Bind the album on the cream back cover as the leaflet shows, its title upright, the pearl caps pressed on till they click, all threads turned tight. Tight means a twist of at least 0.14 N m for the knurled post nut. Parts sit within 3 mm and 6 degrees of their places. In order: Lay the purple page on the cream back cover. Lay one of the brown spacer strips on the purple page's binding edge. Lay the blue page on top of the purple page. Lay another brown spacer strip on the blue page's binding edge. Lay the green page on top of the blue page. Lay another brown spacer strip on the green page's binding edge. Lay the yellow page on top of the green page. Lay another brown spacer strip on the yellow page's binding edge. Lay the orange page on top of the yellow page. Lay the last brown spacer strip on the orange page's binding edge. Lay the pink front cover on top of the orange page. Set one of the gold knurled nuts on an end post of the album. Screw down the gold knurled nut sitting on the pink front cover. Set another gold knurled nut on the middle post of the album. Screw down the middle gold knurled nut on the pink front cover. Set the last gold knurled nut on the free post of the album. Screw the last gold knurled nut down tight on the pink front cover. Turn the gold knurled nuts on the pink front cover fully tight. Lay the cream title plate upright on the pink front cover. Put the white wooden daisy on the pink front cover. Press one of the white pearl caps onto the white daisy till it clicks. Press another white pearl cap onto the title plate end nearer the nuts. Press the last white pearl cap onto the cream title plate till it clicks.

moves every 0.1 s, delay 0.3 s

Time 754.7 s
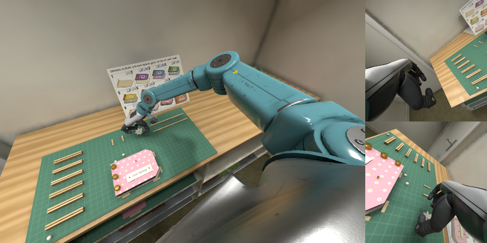C547 R449628348501600498400501495030t516516607i516578608m506543574e534546337 L375543226500600500560500420013t517473607i517433608m506456574e403523141 E463547

R496509510501509500500e491503496
Re496502499
hold
hold
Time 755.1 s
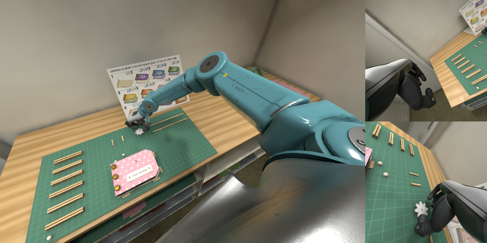C547 R447635357500600499403500525030t516516607i516578608m506543574e527547335 L375543226500600500560500420013t517473607i517433608m506456574e403523141 E463547

R500500501501500500500
hold
R500500500
hold
